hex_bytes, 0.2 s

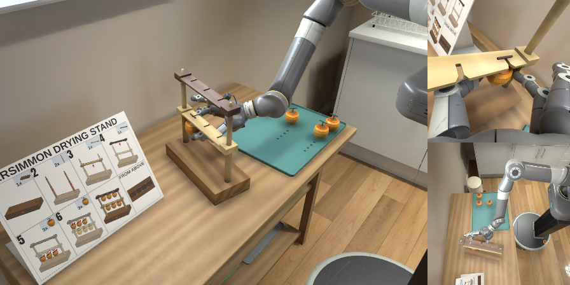R -50 675 1031, -93 36 2, -7 -23 97, 62, tips 0 -44 176, 30 113 166, 0 42 178, -30 113 167. Camera 1622, 0 58 81, 100 -1 0

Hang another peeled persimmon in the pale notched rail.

7F47FE7D680080080095580080080080084B7C78008008008008497B9
